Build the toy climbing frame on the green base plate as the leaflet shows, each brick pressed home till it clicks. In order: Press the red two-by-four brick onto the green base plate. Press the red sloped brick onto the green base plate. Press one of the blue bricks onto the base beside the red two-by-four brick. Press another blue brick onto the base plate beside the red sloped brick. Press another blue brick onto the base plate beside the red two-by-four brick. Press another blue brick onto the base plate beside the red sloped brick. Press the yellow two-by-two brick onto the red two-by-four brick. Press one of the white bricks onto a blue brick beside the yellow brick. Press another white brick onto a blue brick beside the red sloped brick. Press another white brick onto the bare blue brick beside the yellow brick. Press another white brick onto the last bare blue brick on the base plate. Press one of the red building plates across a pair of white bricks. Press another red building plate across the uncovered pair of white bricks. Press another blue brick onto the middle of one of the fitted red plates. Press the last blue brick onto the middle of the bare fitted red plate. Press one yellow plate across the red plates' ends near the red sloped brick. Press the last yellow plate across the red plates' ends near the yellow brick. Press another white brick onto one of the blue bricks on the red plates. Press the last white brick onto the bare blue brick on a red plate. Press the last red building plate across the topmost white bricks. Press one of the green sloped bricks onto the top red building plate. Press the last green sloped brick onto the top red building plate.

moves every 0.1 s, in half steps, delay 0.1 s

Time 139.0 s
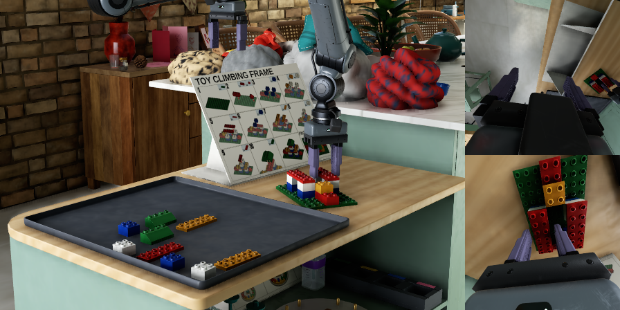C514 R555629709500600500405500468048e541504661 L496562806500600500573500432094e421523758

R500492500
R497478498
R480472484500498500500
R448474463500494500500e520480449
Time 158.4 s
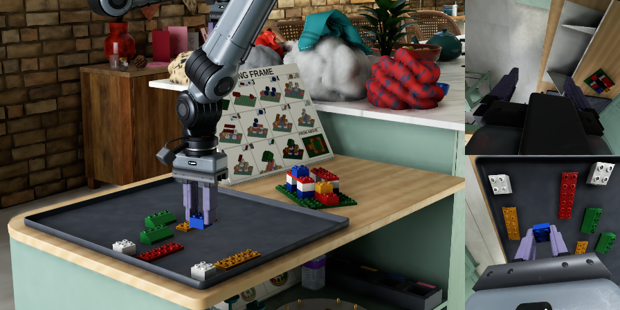C514 R486622610500600499413500549031e526488594 L496562806500600500573500432094e421523758

R558488582502478501500
R558488582500480500500
R558488585500480500500
R558490585500480500500
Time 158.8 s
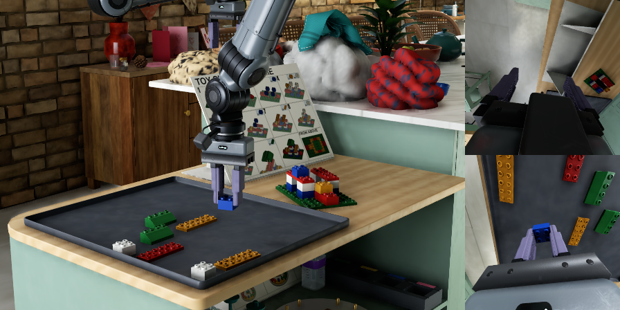C514 R499619629500600500406500534031e532485598 L496562806500600500573500432094e421523758

R557492584500480500500e523506530
R557492584500480500500
R560492583500480500500
R558494582500480500500
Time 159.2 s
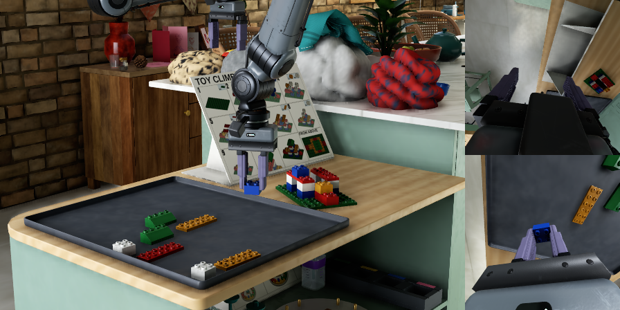C514 R511617645500600500402500521031e536486603 L496562806500600500574500432094e421523758

R557494584500480500500
R558494585500480500500
R558494585500480500500
R558494585498480499500
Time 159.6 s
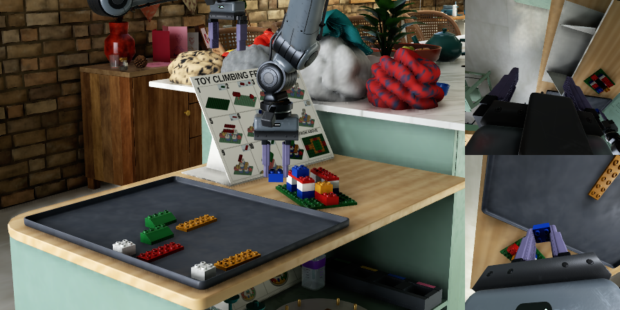C514 R525616667500600500400500503031e539492613 L496562806500600500573500432094e421523758

R558496585498480499500e517522560
R558496585500480500500
R560496583500480500500
R558498582500480500500
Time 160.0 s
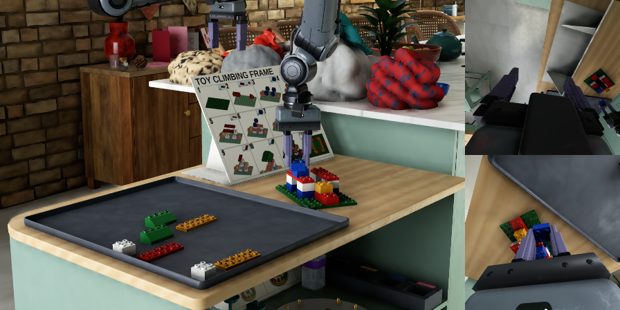C514 R539615686500600500401500487031e543497627 L496562806500600500573500432094e421523758

R557500584500480500500
R558500582500480500500
R554502577500482500500
R540510558500486500500
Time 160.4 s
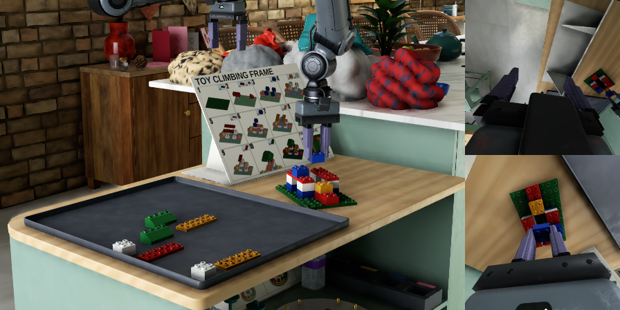C514 R551615704500600500404500472031e544501644 L496562806500600500574500432094e421523758

R524514536500490500500
R512512515
R504508505
hold
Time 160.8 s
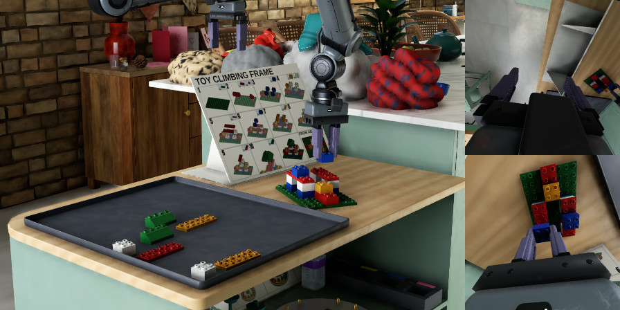C514 R555618709499600500405500468031e543503651 L496562806500600500573500432094e421523758

hold
hold
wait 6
R501510498499500497500
R501518498
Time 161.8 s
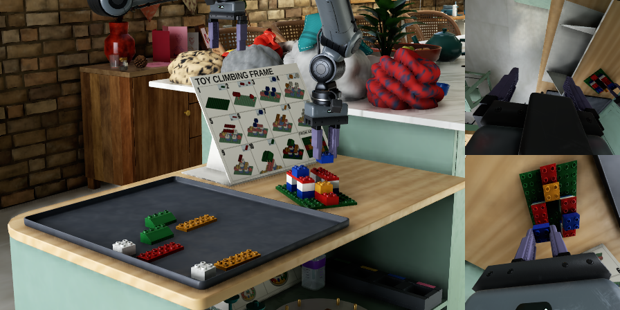C514 R555618709500600500405500468031e543503651 L496562806500600500573500432094e421523758

R498520499
R499520502
R500516500
R500512500
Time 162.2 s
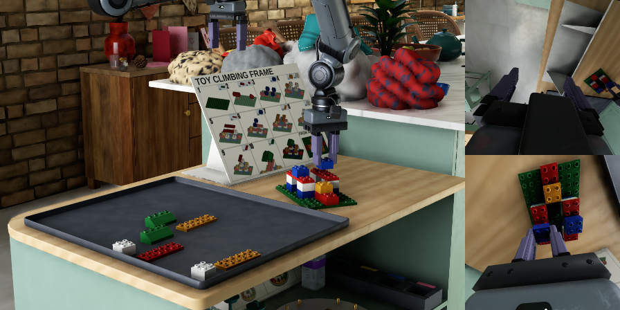C514 R555623709501600500405501468031e541505653 L496562806500600500573500432094e421523758

R500508500
R499508502
R500510500
R499512497
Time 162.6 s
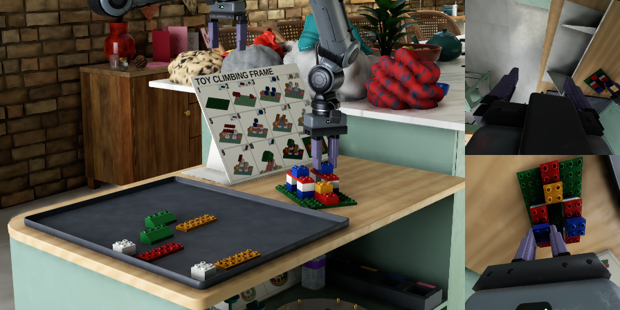C514 R555624709501600500405501468031e540506654 L496562806500600500573500432094e421523758

R499516497
R498516496
R498516496
hold
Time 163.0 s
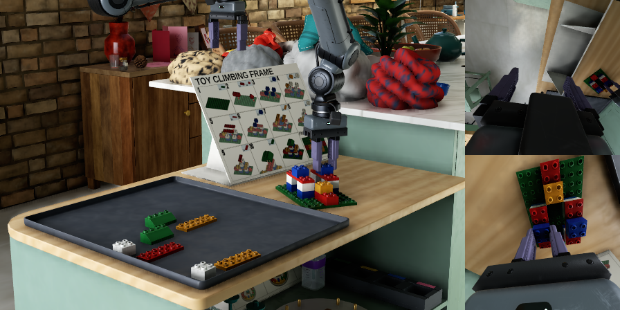C514 R555625709500600500405500468031e540506654 L496562806500600500573500432094e421523758

R499510497
R499502497
hold
R500502500
hold
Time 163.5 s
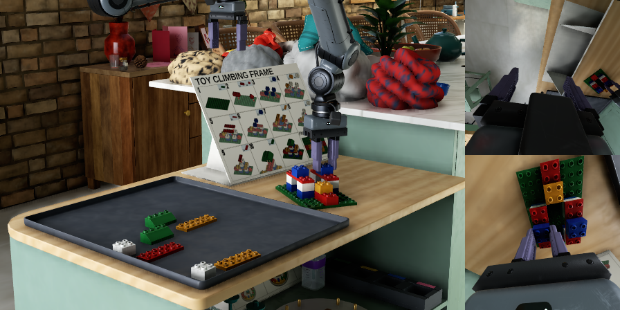C514 R555625709500600500405500468031e540506654 L496562806500600500573500432094e421523758

hold
R500502500500500500518
hold
hold
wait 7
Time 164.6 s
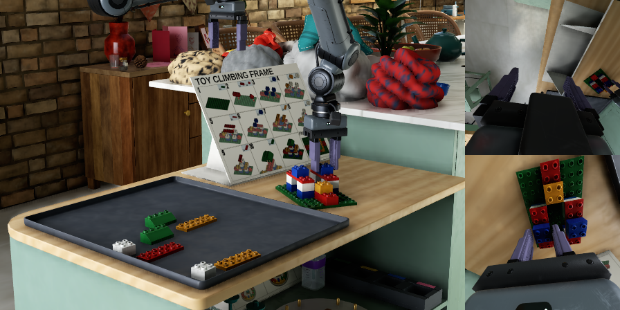C514 R554625709500600500405500468049e540506654 L496562806500600500574500432094e421523758

R501490498
R500474500e514484490
R483468486500506500500e517482468
R454470461499518502500
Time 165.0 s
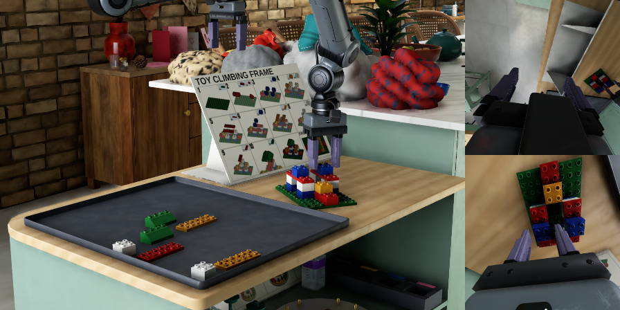C514 R554623709501600500405501468049e541505653 L496562806500600500574500432094e421523758

R428480439499526502500
R419488434500530500500
R417496434500532500500
R418500435502532501500
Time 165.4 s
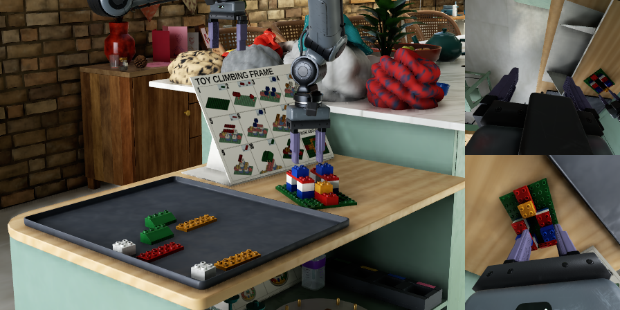C514 R538617695500600500401500489049e541502634 L496562806500600500573500432094e421524758

R418502432502532501500
R418504432500532500500e485492447
R417506434500532500500
R418508435500530500500
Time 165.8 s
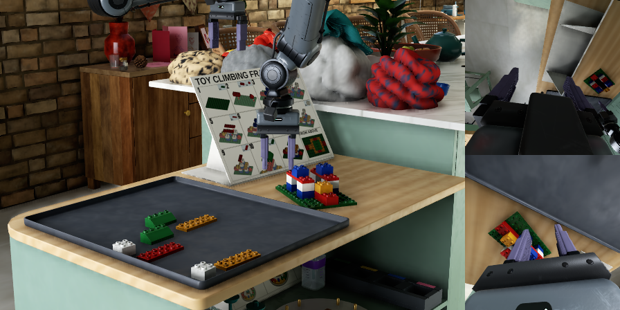C514 R520618681500600500401500514049e537501621 L496562806500600500573500432094e421524758

R418510432500530500500
R418512432500532500500
R418514432500532500500
R420516436502530501500
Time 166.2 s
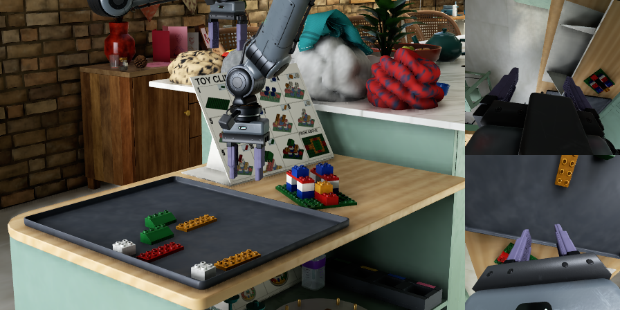C514 R504620667501600500406501535049e532501613 L496562806500600500573500432094e421524758

R420522436502530501500e472506474
R421526435500532500500
R435532446500528500500
R454538461500520500500
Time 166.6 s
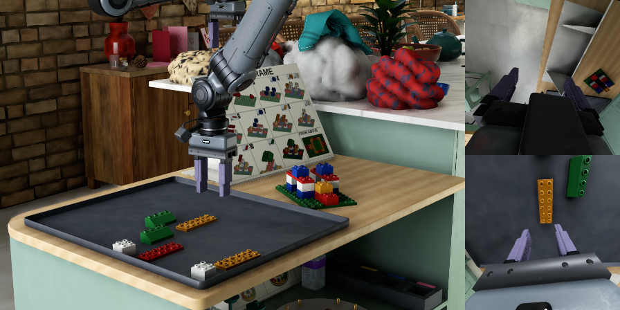C514 R484625651500600500419500559049e523504606 L496562806500600500573500432094e421523758

R475530480500512500500
R490516493
R500506500
hold
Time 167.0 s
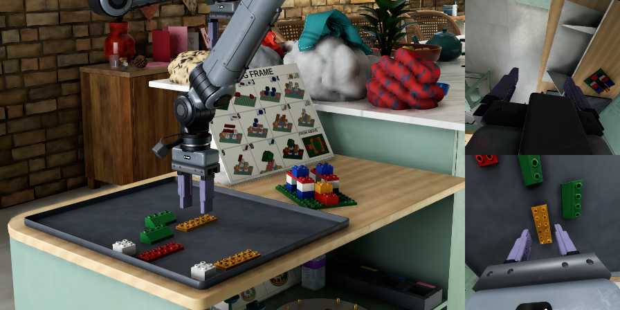C514 R479631647500600500424500565049e520507606 L496562806500600500574500432094e421523758

hold
hold
R500500500
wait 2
R500508500
R499518502500502500500
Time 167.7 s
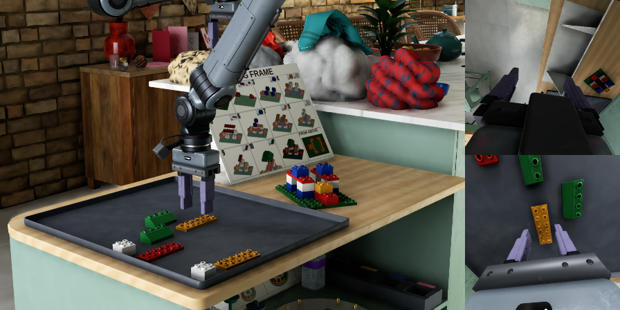C514 R479631647500600500424500565049e520507606 L496562806500600500573500432094e421523758

R499528502
R499534502
R500528500
R500516500
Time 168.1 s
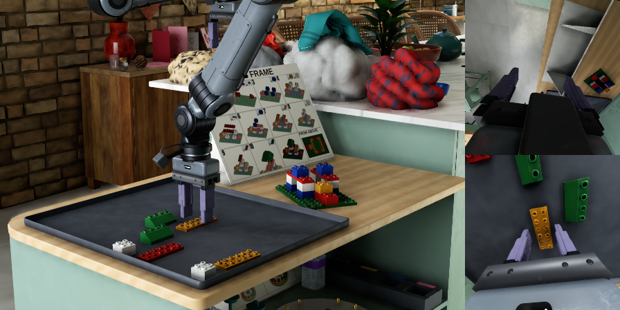C514 R479637647500600500424500565049e517510608 L496562806500600500574500432094e421524758

R503508499
R500502500
hold
hold
